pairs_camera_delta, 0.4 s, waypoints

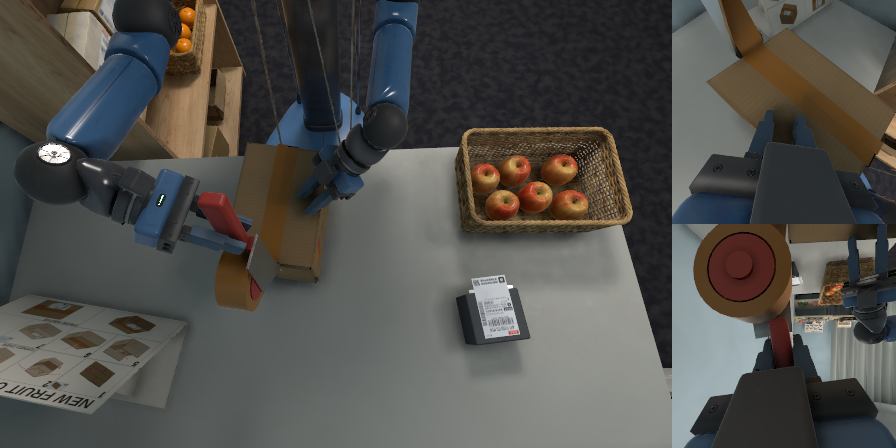R -138 15 497, 86 34 38, 14 -87 47, 27. L -57 -46 716, -63 53 58, -45 -85 29, 30. Base. Camera 879, -3 -30 -95

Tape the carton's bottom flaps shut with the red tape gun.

R: position x=+9 y=-62 z=+20 rotation rx=-7.9 ry=-0.7 rz=+0.3 grip=-26 | L: position x=+0 y=+1 z=+12 rotation rx=+0.8 ry=+0.9 rz=-0.3 | base forward=+0 left=+0 turn_left=+0.0
